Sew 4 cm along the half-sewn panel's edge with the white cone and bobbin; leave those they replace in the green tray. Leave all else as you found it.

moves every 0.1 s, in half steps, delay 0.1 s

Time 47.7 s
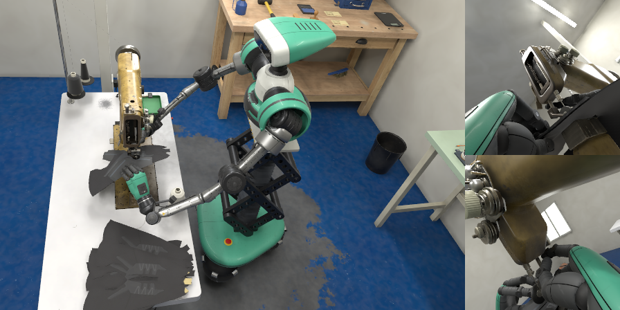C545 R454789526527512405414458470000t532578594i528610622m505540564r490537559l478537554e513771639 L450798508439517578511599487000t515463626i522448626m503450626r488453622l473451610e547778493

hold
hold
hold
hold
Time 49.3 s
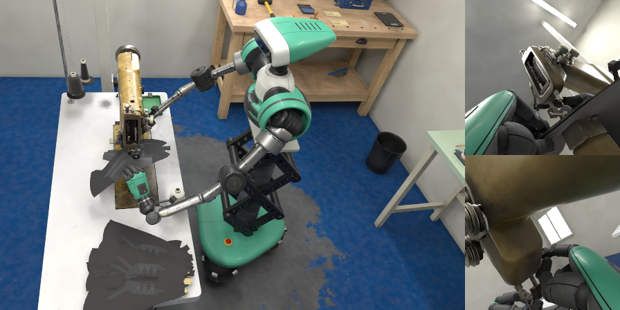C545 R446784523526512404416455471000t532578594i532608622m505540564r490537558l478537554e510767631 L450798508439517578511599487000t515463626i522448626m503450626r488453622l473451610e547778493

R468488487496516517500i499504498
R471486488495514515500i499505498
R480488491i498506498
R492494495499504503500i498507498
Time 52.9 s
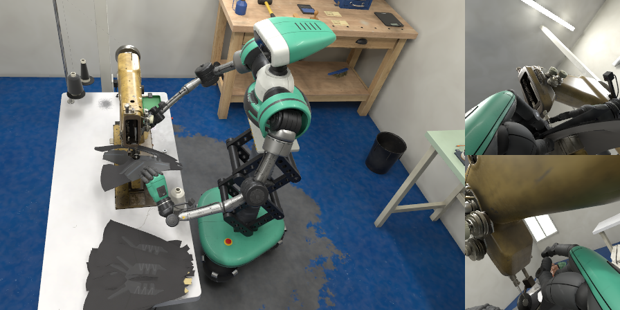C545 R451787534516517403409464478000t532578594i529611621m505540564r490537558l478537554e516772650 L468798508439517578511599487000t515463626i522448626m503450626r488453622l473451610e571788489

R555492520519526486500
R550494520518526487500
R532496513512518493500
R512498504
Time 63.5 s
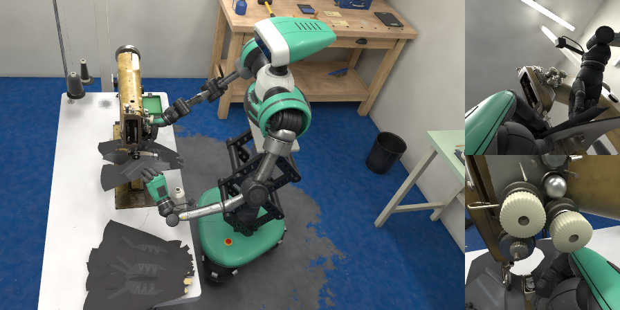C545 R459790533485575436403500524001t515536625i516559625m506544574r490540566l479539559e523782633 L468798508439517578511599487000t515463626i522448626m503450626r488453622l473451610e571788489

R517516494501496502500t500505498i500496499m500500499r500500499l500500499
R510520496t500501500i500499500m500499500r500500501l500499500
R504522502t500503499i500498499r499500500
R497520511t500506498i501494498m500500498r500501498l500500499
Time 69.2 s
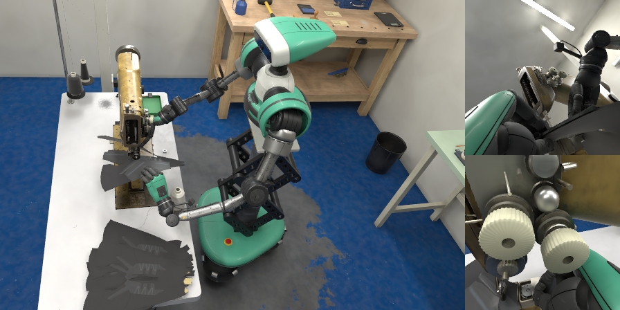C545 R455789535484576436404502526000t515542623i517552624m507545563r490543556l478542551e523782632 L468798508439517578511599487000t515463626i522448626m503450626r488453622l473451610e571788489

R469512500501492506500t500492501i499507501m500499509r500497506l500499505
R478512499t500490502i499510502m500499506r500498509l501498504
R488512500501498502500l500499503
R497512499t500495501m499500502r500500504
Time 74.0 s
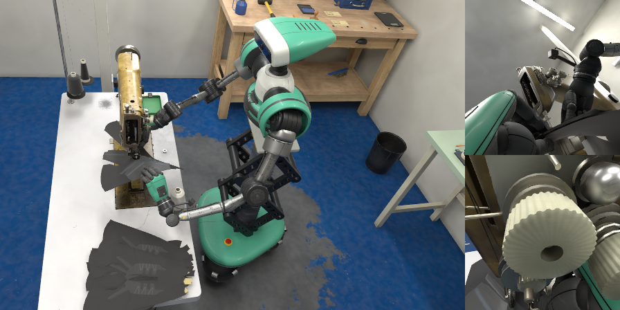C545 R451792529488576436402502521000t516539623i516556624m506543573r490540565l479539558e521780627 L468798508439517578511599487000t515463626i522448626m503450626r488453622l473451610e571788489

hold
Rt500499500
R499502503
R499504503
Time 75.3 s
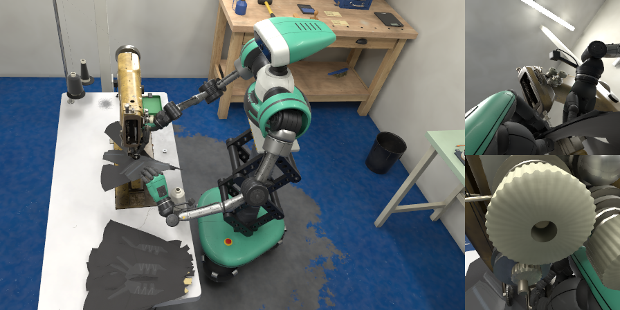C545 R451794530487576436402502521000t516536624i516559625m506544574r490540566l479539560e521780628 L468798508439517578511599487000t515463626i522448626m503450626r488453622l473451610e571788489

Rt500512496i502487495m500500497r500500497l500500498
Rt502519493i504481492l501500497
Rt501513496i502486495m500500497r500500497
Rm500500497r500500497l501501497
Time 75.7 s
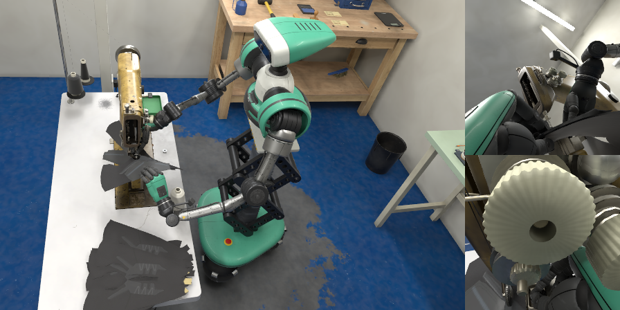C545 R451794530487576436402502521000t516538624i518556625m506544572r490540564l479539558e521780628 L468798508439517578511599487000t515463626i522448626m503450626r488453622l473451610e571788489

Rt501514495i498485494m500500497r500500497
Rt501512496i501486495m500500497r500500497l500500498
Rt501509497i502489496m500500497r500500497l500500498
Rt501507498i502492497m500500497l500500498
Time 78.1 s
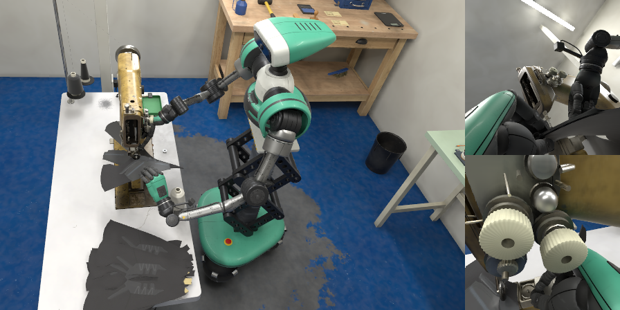C545 R455789535484575436404502526000t515538625i516556626m506544572r491541565l479540558e523782631 L468798508439517578511599487000t515463626i522448626m503450626r488453622l473451610e571788489

hold
hold
hold
R510496527500502500500e503502527
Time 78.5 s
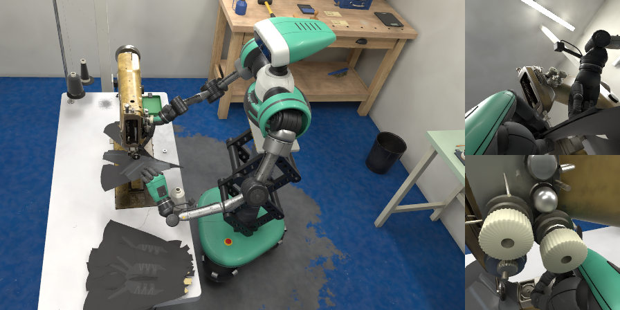C545 R455789535484575436404502526000t515538625i516556626m506544573r491541565l479540558e523782631 L468798508439517578511599487000t515463626i522448626m503450626r488453622l473451610e571788489

R518492555501504502500e509506549
R524490572501506502500e517510560
R523492571500506500500e520512558
R522500569500506500500e522512557
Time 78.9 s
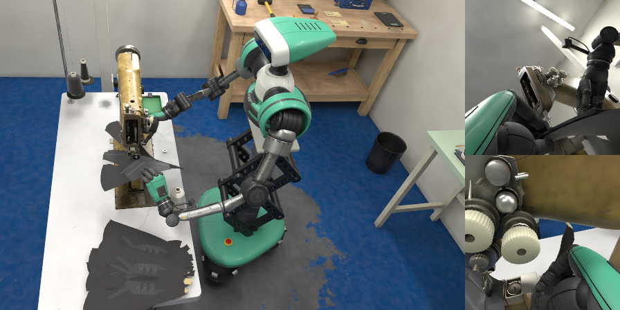C545 R458788544482575437404501529000t515538625i516556626m506544573r491541565l479540558e525783639 L468798508439517578511599487000t515463626i522448626m503450626r488453622l473451610e571788489

R522508564501508502500e526510557
R521522567502510503500
R520536570503514505500
R519556568504516507500
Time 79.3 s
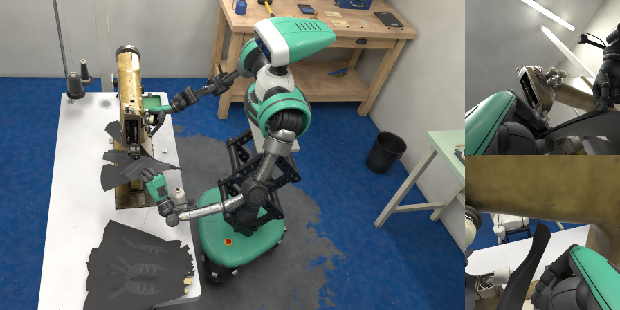C545 R463789557477575439406499534000t515538625i516556626m506544573r491541565l479540558e531786651 L468798508439517578511599487000t515463626i522448626m503450626r488453622l473451610e571788489

R520566565505518508500
R519570564505518508500e552508550
R519570564504518510500e549504547
R517570565504518510500e548502543
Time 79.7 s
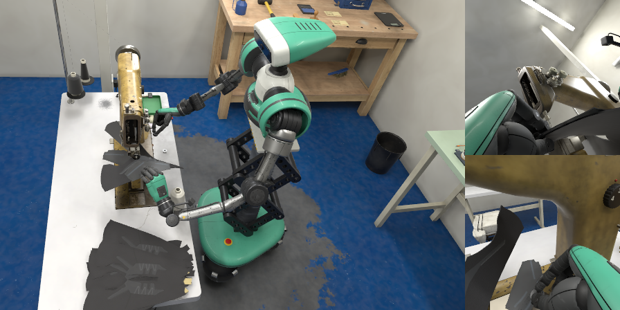C545 R467802571466576444411493545000t515538625i516556626m506544573r491541565l479540558e542788661 L468798508439517578511599487000t515463626i522448626m503450626r488453622l473451610e571788489

R517572565504518507500e549500537
R514566567504518507500e545496533
R511560571504520507500e541494531
R506548577504522507500e535494530
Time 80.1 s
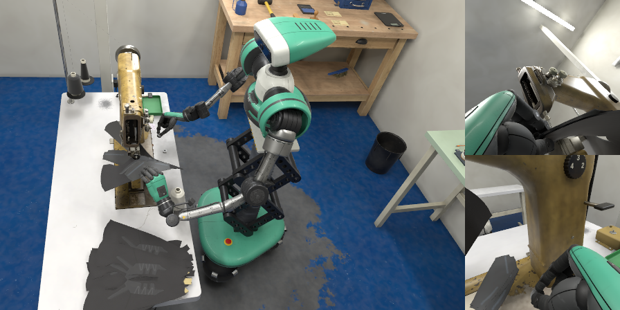C545 R470816585455575451418487556000t515538625i516556626m506544573r491541565l479540558e552788670 L468798508439517578511599487000t515463626i522448626m503450626r488453622l473451610e571788489

R500538583504526507500e529492527
R496528588505528504500e525490525
R493524590505528504500e522488524
R491522591505528504500e518486522
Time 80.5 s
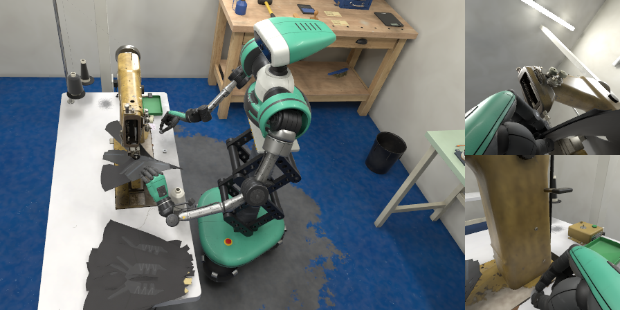C545 R470824602445574462429482569000t515538625i516556626m506544573r491541565l479540558e558786675 L468798508439517578511599487000t515463626i522448626m503450626r488453622l473451610e571788489

R489522592504526502500e514486522
R484516591503524501500e509484522
R479516591501522497500e505482523
R471510589497520492500e496476528
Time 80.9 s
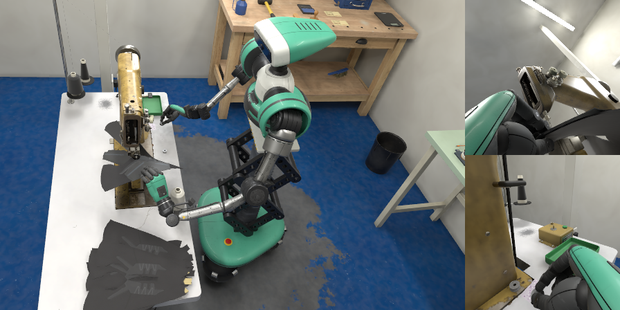C545 R468828621438574475443479580000t515538625i516556626m506544573r491541565l479540558e562783680 L468798508439517578511599487000t515463626i522448626m503450626r488453622l473451610e571788489

R465506588494516487500e491470531
R459502589493514485500e487466532
R458502590493512485500e486464530
R460502587495508489500
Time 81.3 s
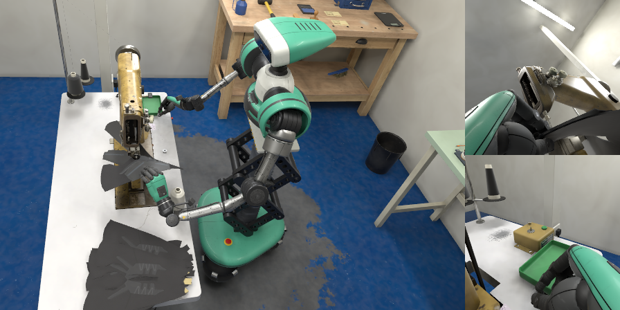C545 R462830639440578479452486586000t515538625i516556626m506544573r491541565l479540558e561777686 L468798508439517578511599487000t515463626i522448626m503450626r488453622l473451610e571788489

R460502584497506492500
R462502583
R463500580
R466504571e492472517
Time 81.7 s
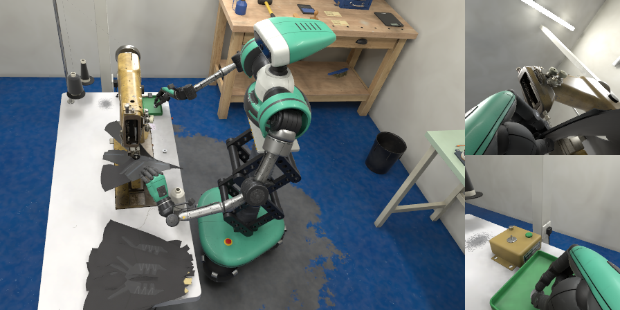C545 R454831657444580480455491589000t515538625i516556626m506544573r491541565l479540558e559771691 L468798508439517578511599487000t515463626i522448626m503450626r488453622l473451610e571788489

R472508557
R485516536
R495522515
R500522500
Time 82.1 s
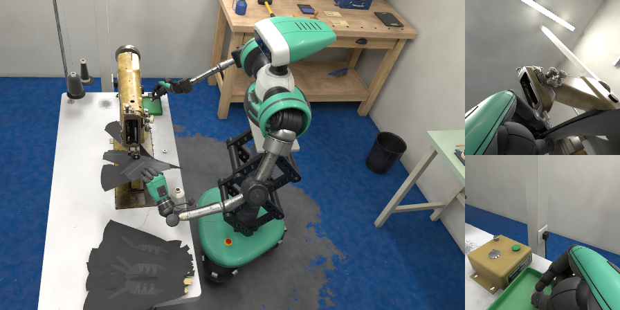C545 R449833669444580480455491589000t515538625i516556626m506544573r491541565l479540558e557767693 L468798508439517578511599487000t515463626i522448626m503450626r488453622l473451610e571788489

R499516498
R500508500
hold
hold
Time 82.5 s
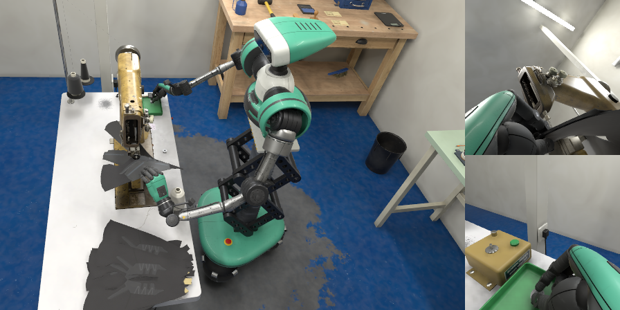C545 R448836669444580480455491589000t515538625i516556626m506544573r491541565l479540558e557769692 L468798508439517578511599487000t515463626i522448626m503450626r488453622l473451610e571788489

hold
R500500500t500500499i500500499l500500501
R500502500t500496500i500504500
Rt500491500i499509500m500500501r500500501
Rt500490500i499510500l500499501
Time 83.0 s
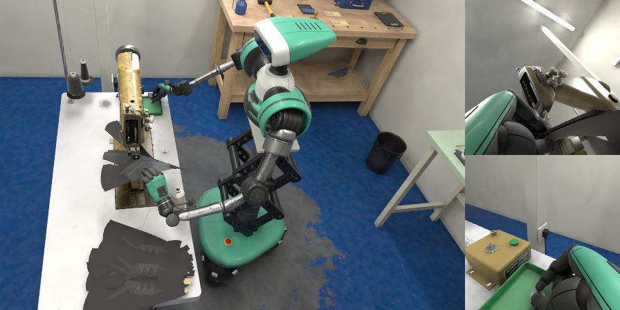C545 R449837669444580480455491589000t515536624i516557625m506544573r491541565l479540559e558769692 L468798508439517578511599487000t515463626i522448626m503450626r488453622l473451610e571788489

R500488500
R502474496
R510470478
R522474453
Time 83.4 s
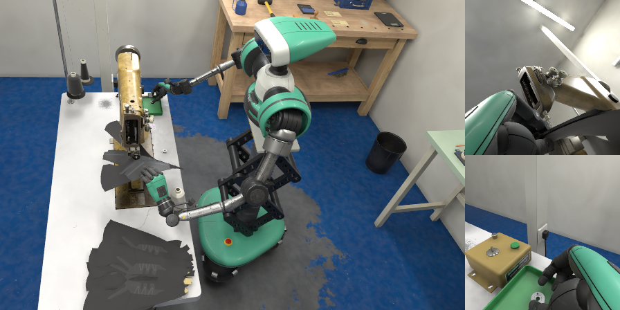C545 R449833669444580480455491589012t515528624i515566625m506544574r491541566l479539560e558768693 L468798508439517578511599487000t515463626i522448626m503450626r488453622l473451610e571788489

R536486426e505514492
R546492407
R548496396502496503500
R548496396504492510500
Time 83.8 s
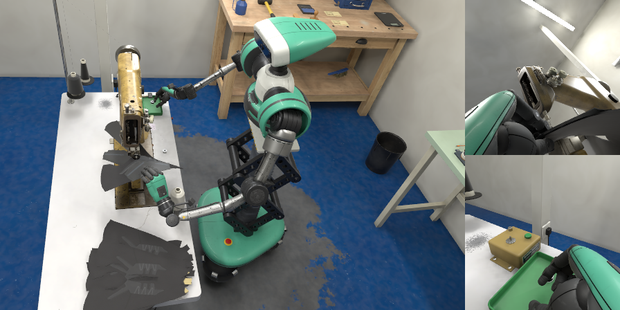C545 R456831653444580480455491589012t515528624i515566625m506544574r491541566l479539560e559771691 L468798508439517578511599487000t515463626i522448626m503450626r488453622l473451610e571788489

R547498395507488515500e514540465
R547498395508486516500e511538465
R547498395504482514500e511536465
R546502396500480507500e510532468
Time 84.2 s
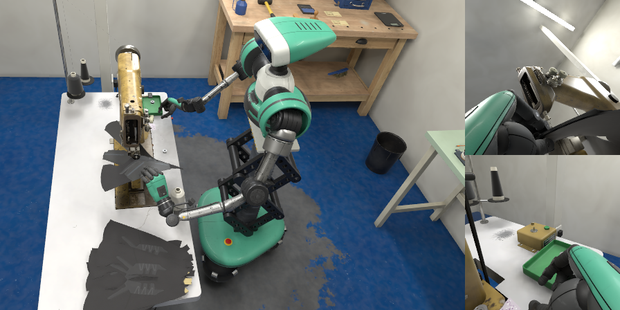C545 R465830631438576479449482584012t515528624i515566625m506544574r491541566l479539560e561779684 L468798508439517578511599487000t515463626i522448626m503450626r488453622l473451610e571788489

R538506396494476499500e504524472
R534508396487474491500e498518475
R532512397484472486500e495516477
R532512397484470486500e492516476
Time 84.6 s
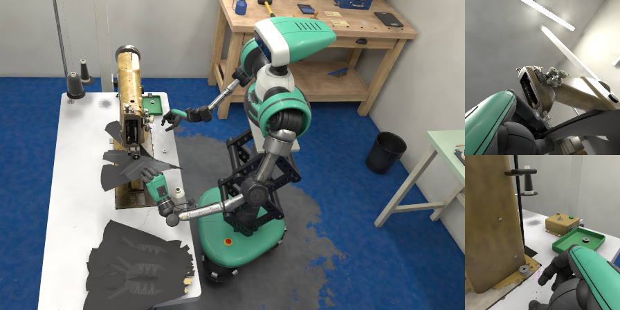C545 R473831609444576465436487575012t515528624i515566625m506544574r491541566l479539560e562785678 L468798508439517578511599487000t515463626i522448626m503450626r488453622l473451610e571788489

R532512397486470485500e490516476
R532512404486472485500
R520506438489482490500
R508502476495492496500
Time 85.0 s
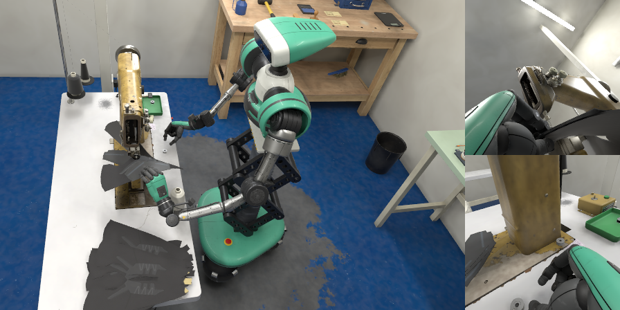C545 R479833588460576448421501562012t515528624i515566625m506544574r491541566l479539560e560788672 L468798508439517578511599487000t515463626i522448626m503450626r488453622l473451610e571788489

hold
hold
hold
hold
hold
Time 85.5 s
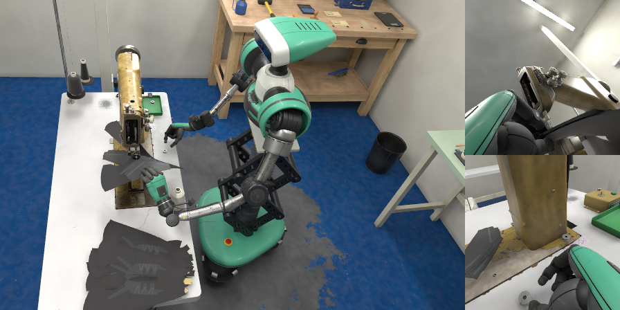C545 R479834587461575447421502561012t515528624i515566625m506544574r491541566l479539560e560789671 L468798508439517578511599487000t515463626i522448626m503450626r488453622l473451610e571788489

R499500503
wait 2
R500500500
R499502498
R495506489
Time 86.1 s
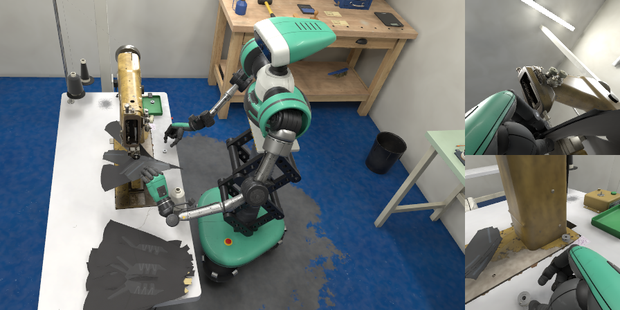C545 R479834588461575447421502561012t515528624i515566625m506544574r491541566l479539560e560789672 L468798508439517578511599487000t515463626i522448626m503450626r488453622l473451610e571788489

R489510479500498500500
R486512474
R487514475
R492510484
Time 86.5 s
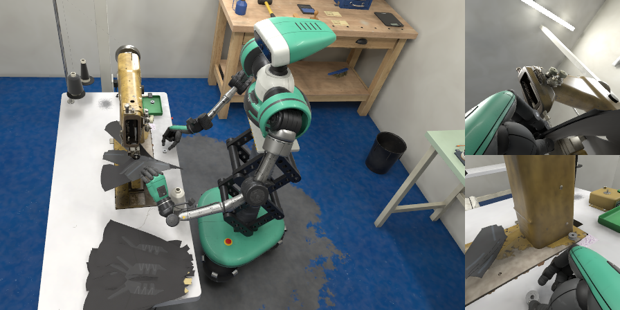C545 R477836583462575447420502560012t515528624i515566625m506544574r491541566l479539560e559790668 L468798508439517578511599487000t515463626i522448626m503450626r488453622l473451610e571788489

R497502492
hold
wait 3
R500502500
R500504500
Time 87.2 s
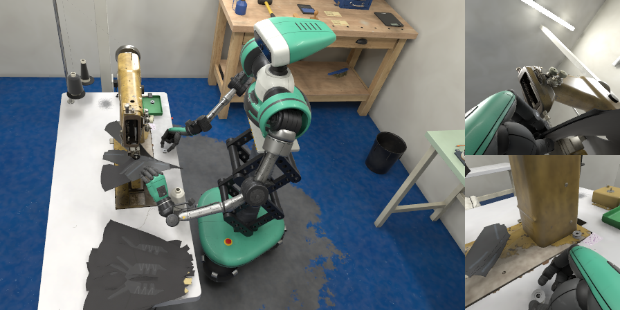C545 R476837582462575447420502560012t515528624i515566625m506544574r491541566l479539560e558792666 L468798508439517578511599487000t515463626i522448626m503450626r488453622l473451610e571788489

R500506500
R500508500
R500508500
R500506500
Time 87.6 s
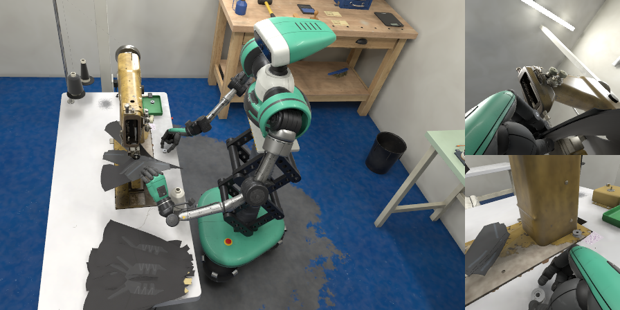C545 R476838582462575447420502560012t515528624i515566625m506544574r491541566l479539560e558792665 L468798508439517578511599487000t515463626i522448626m503450626r488453622l473451610e571788489

R501506502
R501508502
R500508500
R500506500
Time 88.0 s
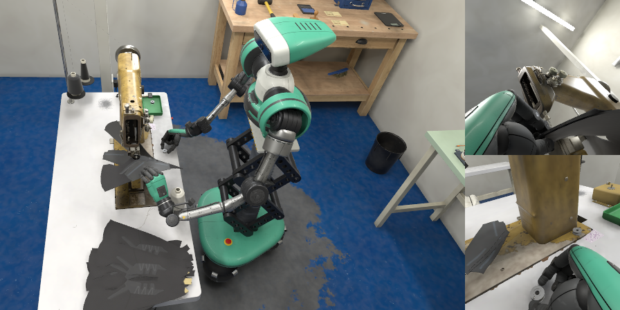C545 R476839582462575447420502560012t515528624i515566625m506544574r491541566l479539560e558792665 L468798508439517578511599487000t515463626i522448626m503450626r488453622l473451610e571788489

R500500500
hold
Rt499499500
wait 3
R500494500t499499500
R500492500
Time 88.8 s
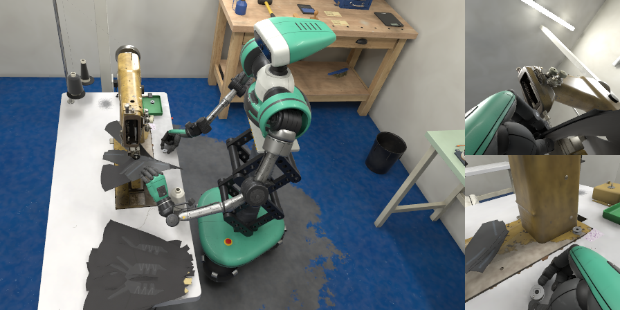C545 R476840582462575447420502560013t516527624i515566625m506544574r491541566l479539560e559792665 L468798508439517578511599487000t515463626i522448626m503450626r488453622l473451610e571788489

hold
R498498501
hold
Rt500501500
Rt500503500i500499500
Rt500505500i500497500
R498500501
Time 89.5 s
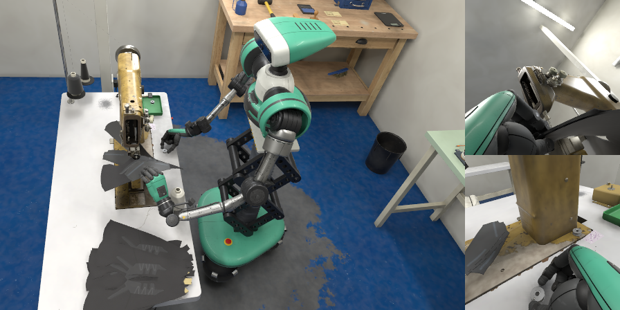C545 R476839582462575447420502560012t515527624i515566625m506544574r491541566l479539560e558792665 L468798508439517578511599487000t515463626i522448626m503450626r488453622l473451610e571788489

Rt500504500i500497500
Rt500504500i500497500
R500498500t500504500i500497500
Rt500500499i500501500
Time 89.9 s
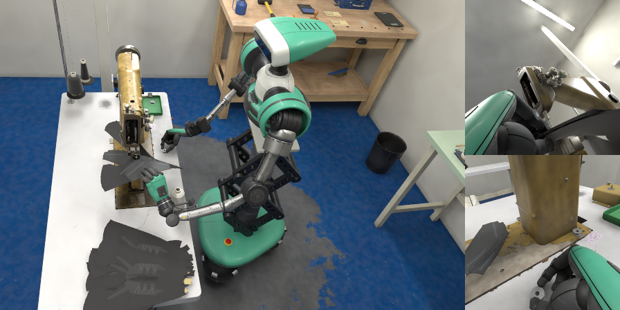C545 R476839582462575447420502560006t515532624i515563625m506544574r491541566l479539560e558792665 L468798508439517578511599487000t515463626i522448626m503450626r488453622l473451610e571788489

Rt500503499i500497499m500500499r499500499l500501499
Rm500500497r499500497l501500498
Rt500503499l501500497
Rm500500497r500500497l501500497
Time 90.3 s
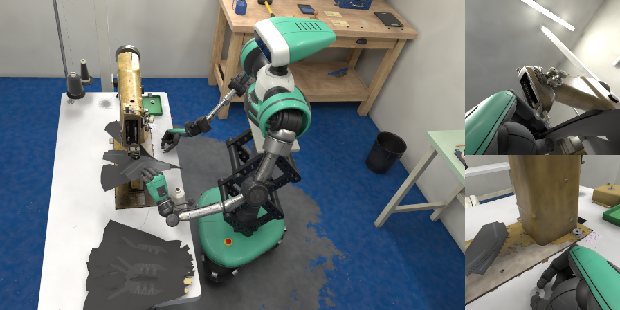C545 R476839582462575447420502560003t515535624i516560625m507544572r490541564l479539558e558792665 L468798508439517578511599487000t515463626i522448626m503450626r488453622l473451610e571788489

Rm500500497r500501497
Rt500501500i500499500
Rm500500498l500501499
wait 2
Rt500501500i500499500
R500498500
hold
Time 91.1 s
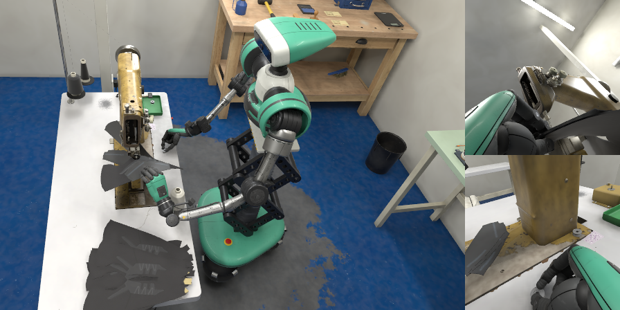C545 R476839582462575447420502560000t516537623i516559625m507544569r490541561l479540555e558792665 L468798508439517578511599487000t515463626i522448626m503450626r488453622l473451610e571788489

R500498500i500499500
Rt499501500
Ri500499500
Rt500502500i500498500
Rt500498501i500501501m500500506r500499505l500499504
hold
Rt500503500i500496499m500500504r500499503l500499503
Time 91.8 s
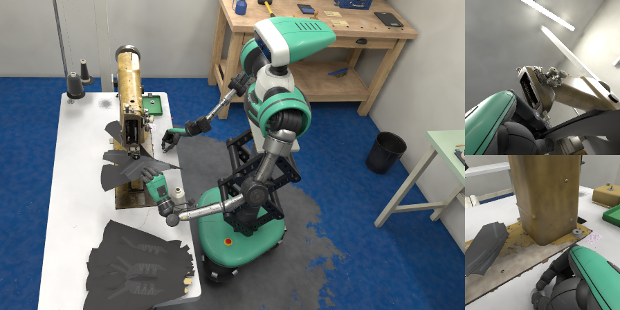C545 R476838582462575447420502560000t515538623i516558625m507544569r490541562l479540556e558792665 L468798508439517578511599487000t515463626i522448626m503450626r488453622l473451610e571788489

Rt500505499i501495498m500500497r500500498l501501498
Rm500500497
Rm500500497r500500497
Ri500496499m500500497r500500497l500500498
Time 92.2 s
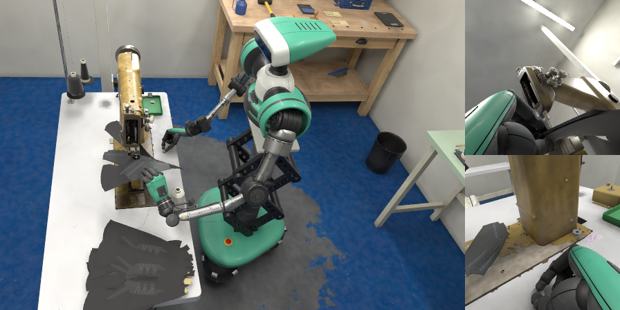C545 R476838582462575447420502560000t515538624i516557625m507544571r490541563l479540557e558792665 L468798508439517578511599487000t515463626i522448626m503450626r488453622l473451610e571788489

Rl500500498
Rm500500497r500501498l500500498
Rt500505499i501495499m500500497r500501498l500501498
Rt500505498
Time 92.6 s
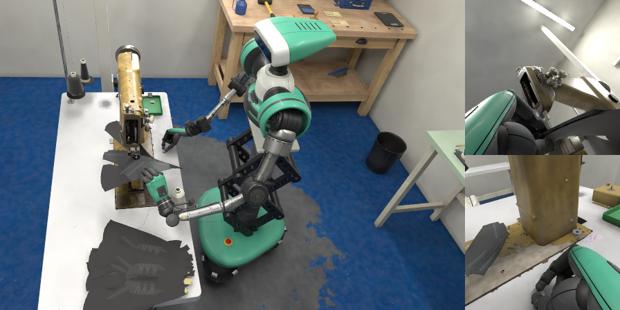C545 R476838582462575447420502560000t515538624i516557625m507544568r490541560l479540555e558792665 L468798508439517578511599487000t515463626i522448626m503450626r488453622l473451610e571788489

Ri501495498r500501498
Rm500500499
Rt501506498i501494498l500500499
Rm500501499
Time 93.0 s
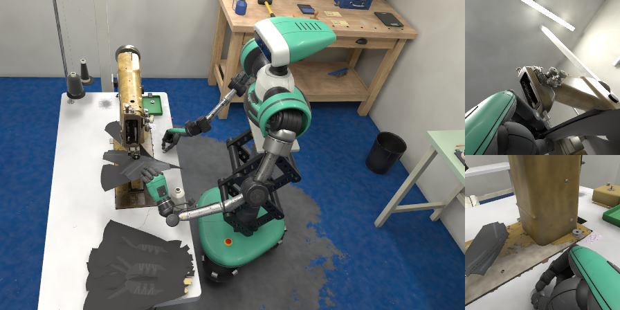C545 R476838582462575447420502560000t515538624i516556625m507544566r490542558l478541553e558792665 L468798508439517578511599487000t515463626i522448626m503450626r488453622l473451610e571788489

R500494500t500505499i500495499
R500486500
R500482500i500496499
R500482500m500499501
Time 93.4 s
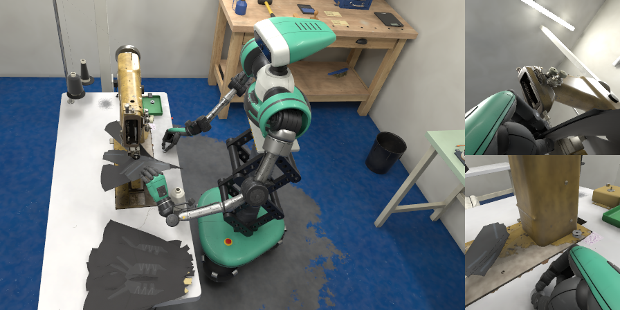C545 R476837582462575447420502560000t515538624i516556625m507545565r490542558l478541552e558792665 L468798508439517578511599487000t515463626i522448626m503450626r488453622l473451610e571788489

R500486500i501496498r500500501l501500501
hold
hold
hold
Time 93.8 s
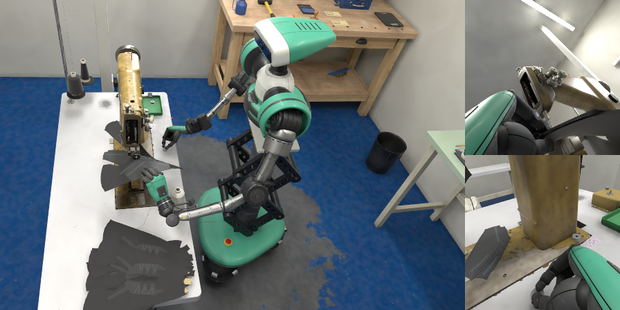C545 R476834582462575447420502560000t515538624i516556625m507544566r490542558l479541553e558792666 L468798508439517578511599487000t515463626i522448626m503450626r488453622l473451610e571788489

R494454494500488500500
R490410488500476500500e464474532
R488384484500468500500e451464538
R489386483500468500500e447462533
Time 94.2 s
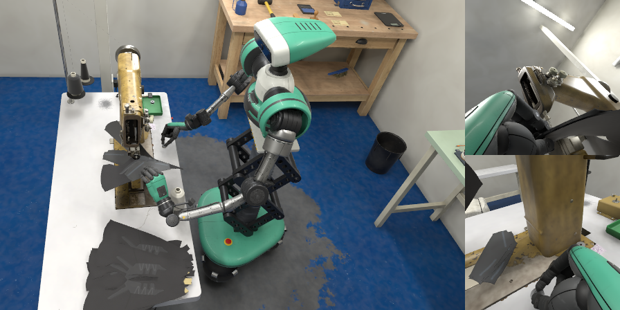C545 R475826581466575444416502554000t515538624i516557625m507544566r490542559l479541553e555789669 L468798508439517578511599487000t515463626i522448626m503450626r488453622l473451610e571788489

R485388476500470500500
R481392470500472500500
R476400454500480500500
R471406443500486500500e433492450
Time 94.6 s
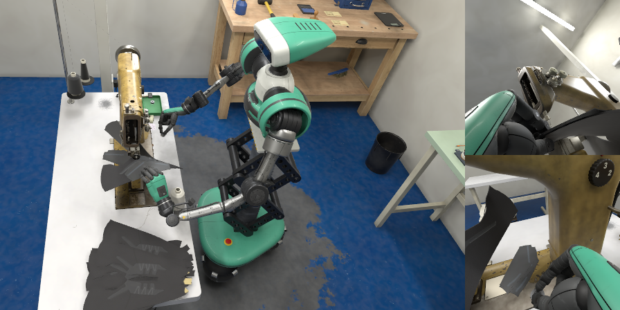C545 R473803576478576438406501535000t515538624i516556625m507544566r490542559l479541553e544783673 L468798508439517578511599487000t515463626i522448626m503450626r488453622l473451610e571788489

R470422434499490498500e432494434
R469440432500492500500e440494431
R475464438e455498436
R479482447500498500500
